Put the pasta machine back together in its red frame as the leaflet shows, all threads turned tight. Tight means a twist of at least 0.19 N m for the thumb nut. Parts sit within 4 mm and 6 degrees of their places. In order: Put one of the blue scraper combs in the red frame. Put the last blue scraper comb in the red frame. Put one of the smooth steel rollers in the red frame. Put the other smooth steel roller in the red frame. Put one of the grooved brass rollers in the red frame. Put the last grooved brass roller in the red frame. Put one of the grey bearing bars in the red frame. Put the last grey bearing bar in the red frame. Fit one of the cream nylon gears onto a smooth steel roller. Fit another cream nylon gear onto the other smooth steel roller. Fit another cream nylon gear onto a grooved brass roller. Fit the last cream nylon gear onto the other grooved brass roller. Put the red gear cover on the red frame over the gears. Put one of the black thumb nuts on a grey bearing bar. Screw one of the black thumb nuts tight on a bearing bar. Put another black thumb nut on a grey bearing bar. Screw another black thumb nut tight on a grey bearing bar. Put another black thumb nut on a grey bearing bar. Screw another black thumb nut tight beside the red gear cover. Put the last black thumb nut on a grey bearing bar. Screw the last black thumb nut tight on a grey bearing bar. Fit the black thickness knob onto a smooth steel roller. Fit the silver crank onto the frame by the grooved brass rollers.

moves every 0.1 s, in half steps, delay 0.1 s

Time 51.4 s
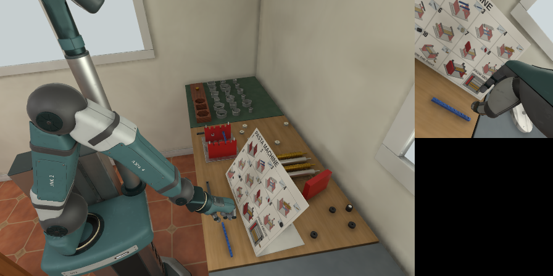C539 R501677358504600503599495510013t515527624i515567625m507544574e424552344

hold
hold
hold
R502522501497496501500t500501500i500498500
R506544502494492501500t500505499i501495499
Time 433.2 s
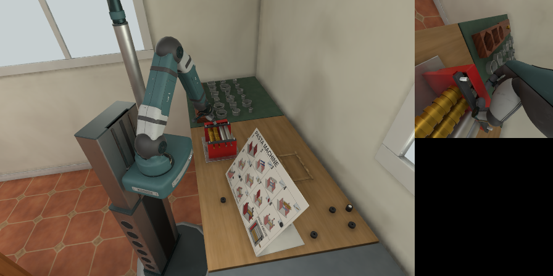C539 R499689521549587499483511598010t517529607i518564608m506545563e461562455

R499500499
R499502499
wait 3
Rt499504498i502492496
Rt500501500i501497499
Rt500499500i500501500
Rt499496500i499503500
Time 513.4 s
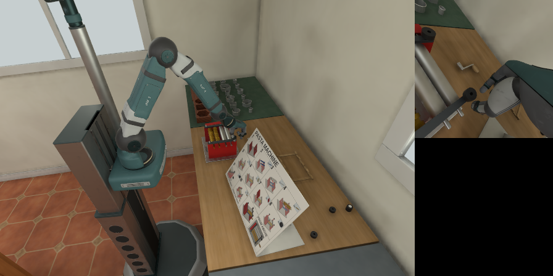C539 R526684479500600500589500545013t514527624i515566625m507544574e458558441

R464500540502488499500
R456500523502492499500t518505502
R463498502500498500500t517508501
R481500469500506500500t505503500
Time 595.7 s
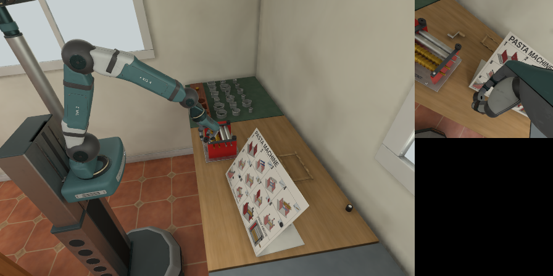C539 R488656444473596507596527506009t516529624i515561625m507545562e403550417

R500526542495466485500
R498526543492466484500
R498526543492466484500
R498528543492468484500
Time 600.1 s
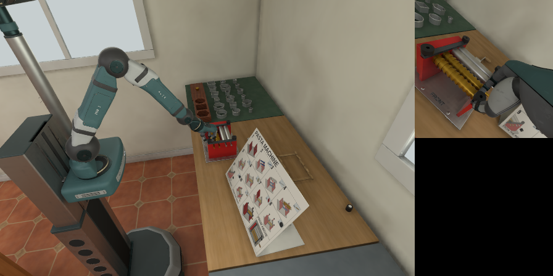C539 R489684476497598518597499524009t514529624i515561626m507545562e418561433

R496506495523530505500
R494506496522526503500
R495506498520522503500
R495504498513514502500
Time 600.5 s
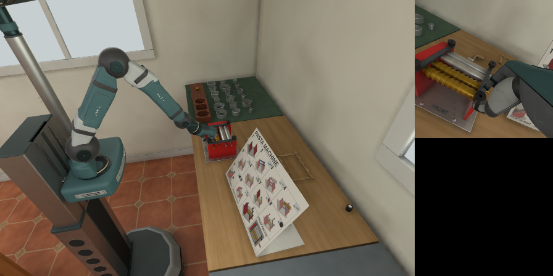C539 R489684476499595532600499506009t514530624i515562626m507545562e419561432

R496504499505506502500
hold
hold
Rt504514496i503485495
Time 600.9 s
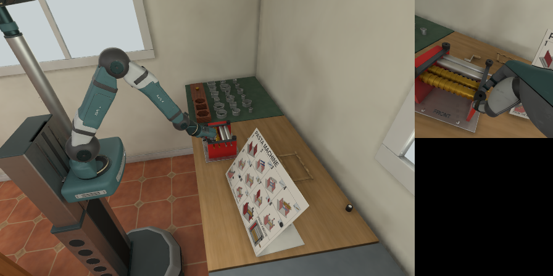C539 R489684476500593538600500500008t515530624i515562626m507545562e419561432

Rt501505499i501495499
Rt500499500i500501500
Rt500497500i499503500
Rt500497500
hold
R500500500499498498500t500501500
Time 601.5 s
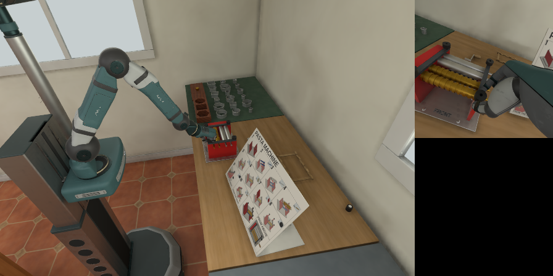C539 R489684476500593537600500500013t515528624i515566626m507545562e419562432

R501500502490490497500t500501500
R501498504484480497500
R501498504480474496500i500499499
R501498504479474495500
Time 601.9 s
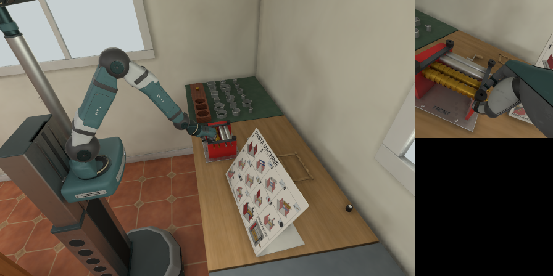C539 R489684476499595532600499507013t515528624i515566626m507545562e419562433

R499498504479474495500i500501500m500500501
R499498504479472495500
R499498504479472495500i500501500
R499500504480474497500
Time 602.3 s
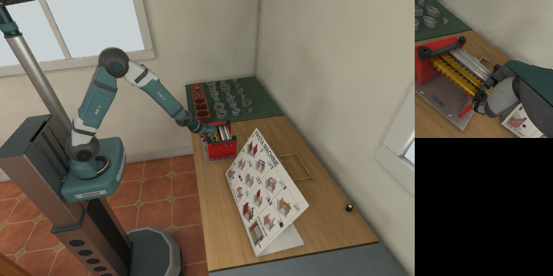C539 R489684476498599516596498527013t515528624i515567626m507545563e418561433

R499500504482474496500
R499500509482474496500
R486500526489478498500
R476500540496484499500
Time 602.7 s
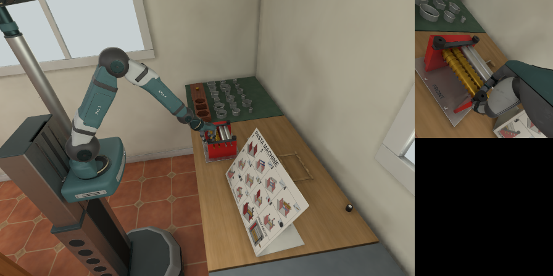C539 R489684477499600502589500545013t515528624i515567625m507545563e418562434

R476500515500494500500m500500502
R484500478500504500500
R502498453500510500500m500499507
R522500448500512500500i500499500m500499504
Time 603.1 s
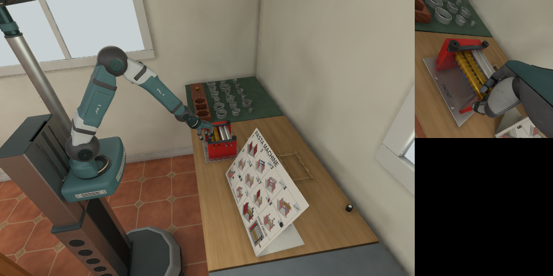C539 R485684479500600500587500550013t515528624i515567625m507545565e417561435

R537502455500512500500m500500506
R543502470500508500500i500490498m500500504
R535500503500502500500i500494499m500500502
R520500533500496500500i500499500m500500502
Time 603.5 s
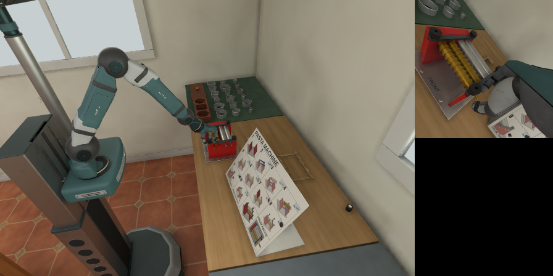C539 R491684471500600500590500544013t515528624i515567625m507544571e419561432

R496500548500492500500t500499500m500500502
R477498550500488500500
R464498542500488500500t509504500
R459500527t511510500
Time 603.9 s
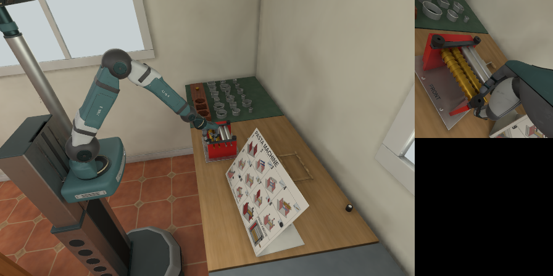C539 R490684480499600500587501549020t509519624i515566625m507544574e419563436

R466502493
R481500464502504499500t500502500
R504498450500510500500
R523500450500512500500t498499500
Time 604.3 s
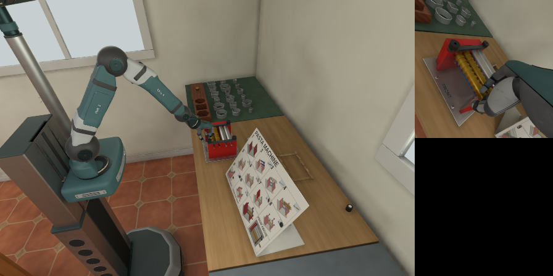C539 R485684478500600500587500550011t517529624i515566625m507544574e416561435

R539502455498512501500t499499500
R541502467501510502500i499491498
R535500503500502500500
R519500536500496500500i500499500
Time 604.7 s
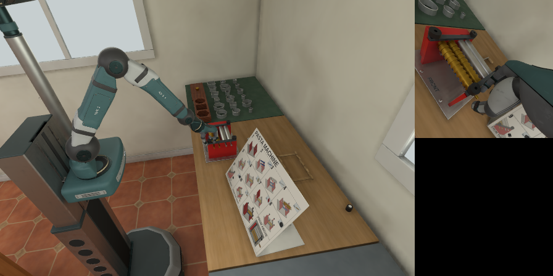C539 R491684471500600500590500543013t515528624i515567625m507544574e419561432

R498500549500490500500
R477498550500488500500
R462498543500488500500t508505500
R459500527501492497500t511510500
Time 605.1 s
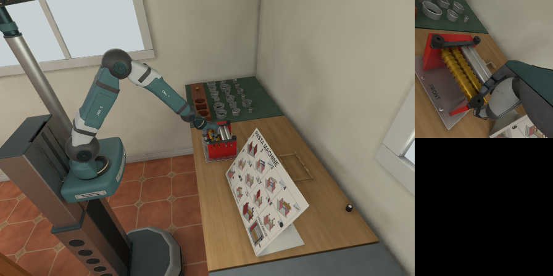C539 R491684478499600500588501548021t507519625i515566625m507544574e420563435

R466502493502498499500
R481498464500506500500t501502500
R504498450500510500500t498499500
R523500450500512500500
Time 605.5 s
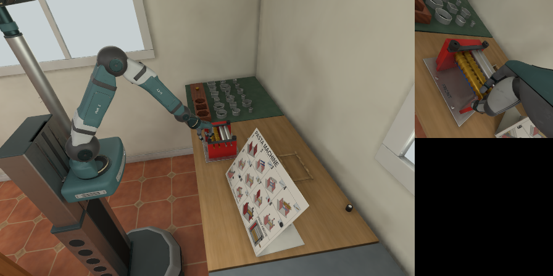C539 R485684478500600500587500549012t517529625i516567626m507544574e416560434

R539502455499512503500
R543502466499510503500i499491499
R535500503500502500500i500495499
R518502534500496500500i500499500
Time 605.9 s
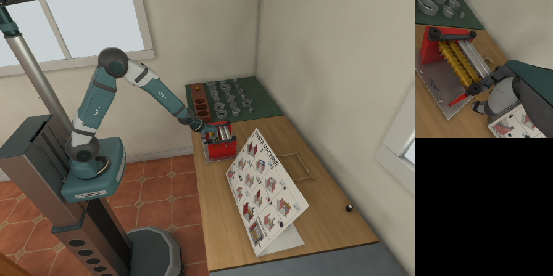C539 R491684471499600500590500543013t515527625i515567626m507544574e419561432

R496500550500490500500
R477498550500488500500i500501500
R464498542501488497500t508505500
R461500527501492497500t510510499
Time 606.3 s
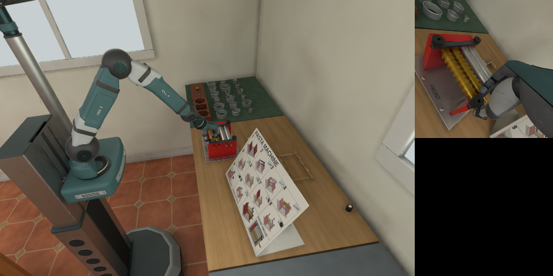C539 R491684478499600500588501548021t507519625i515566626m507544574e420563435

R466500493500498500500
R479500465501504502500t501502500
R504500450500510500500t499499500
R523500450500512500500
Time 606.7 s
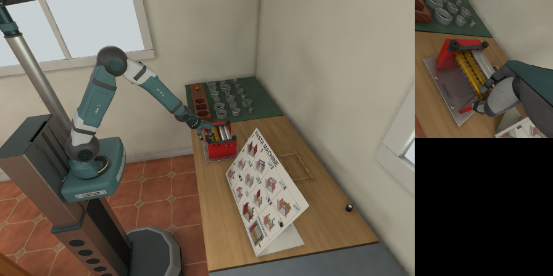C539 R485684478500600500586500550011t517529624i515566625m507544574e416561435

R537502455499512503500
R541502467501510502500i499491498
R535500503500502500500i500494499
R520500533500496500500i500499500
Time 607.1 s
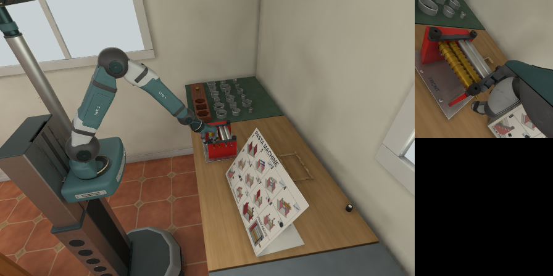C539 R491684471499600500590500543013t516527624i515567625m507544574e419561432

R498500549500490500500
R477498550500488500500
R462500543499488498500t508506500
R459500527501492497500t510510500
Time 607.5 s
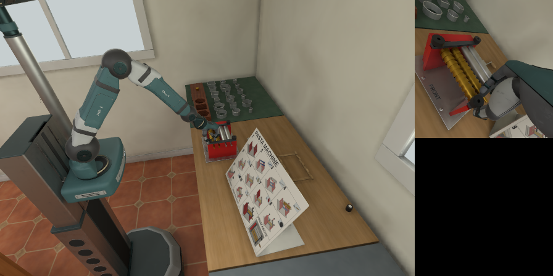C539 R491684478499600500588501548021t508519625i515566625m507544574e420563435

R468500492502500499500t505507499
R481498464501506502500t500502500
R504498450500510500500t498499500
R523500450500512500500
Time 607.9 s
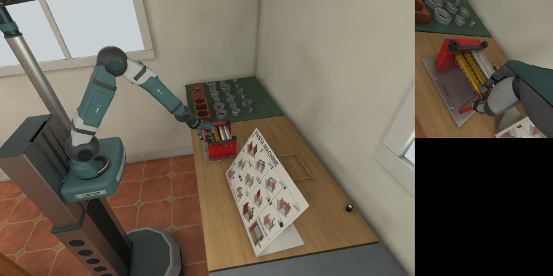C539 R485684478500600500587500550011t517529624i515566625m507544574e416561435

R537502453498512501500
R541502467499508503500i499492499
R535500503500502500500i500495499
R521502535500496500500i500499500
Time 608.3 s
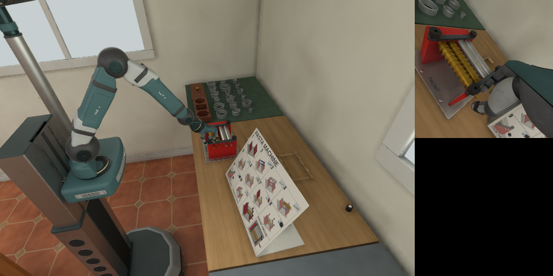C539 R491684471499600500590500543013t515527624i515567626m507544574e419561432

R498500549500490500500
R477498550500488500500
R462498543502488499500t508505500
R460500531501492497500t511510500
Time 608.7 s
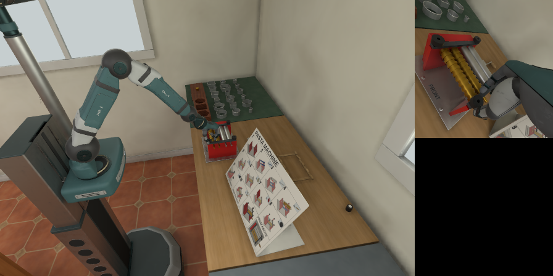C539 R491684478499600500588501548021t507519625i515566626m507544574e420563435

R472502512500496500500
Rt501502500
Rt498499500
R499500503
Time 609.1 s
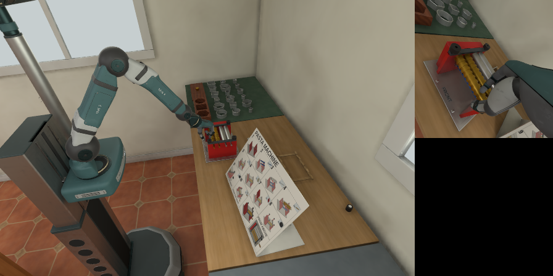C539 R486684482500600500586500552011t517529625i515566626m507544574e417562437

hold
hold
R493500481500502500500
R491500463500506500500
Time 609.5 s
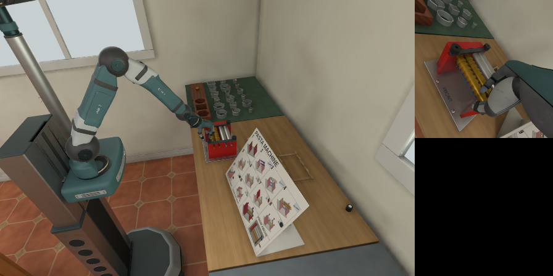C539 R485684482500600500586500552013t515527625i515566626m507544574e417562437

R505498447500510500500
R523498445500512500500
R539502455500512500500
R542502468500510500500i499490498
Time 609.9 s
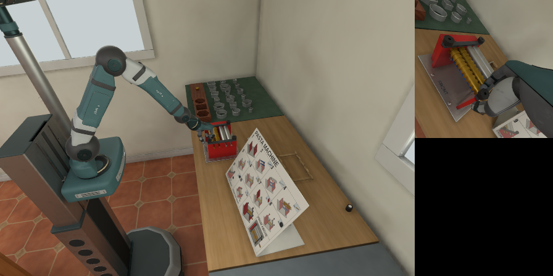C539 R487684475500600500588500547017t515527625i516574627m507544574e417560433

R535500503500502500500
R520500533498496501500i500499500
R498500547500490500500
R477498550500488500500i500501500
